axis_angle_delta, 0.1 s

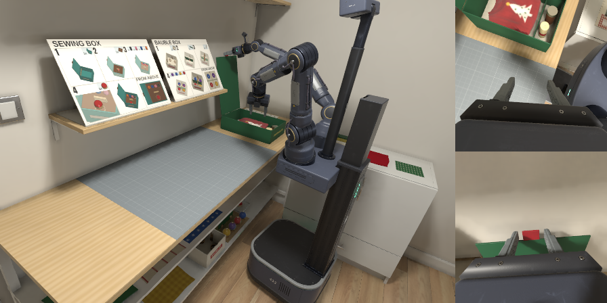R 818 -145 486, 93 13 -34, 14 -99 0, 53. L 363 101 244, 15 -41 -90, -92 -39 2, 68. Base. Camera -371 1301 684, 54 -71 -45, -76 -64 9

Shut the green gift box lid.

right position: 0.7 0.1 -0.3; rotation: 0.41 -0.90 -0.16 0.1
left position: 0.0 0.0 0.0
base: 0.0 0.0 0.0
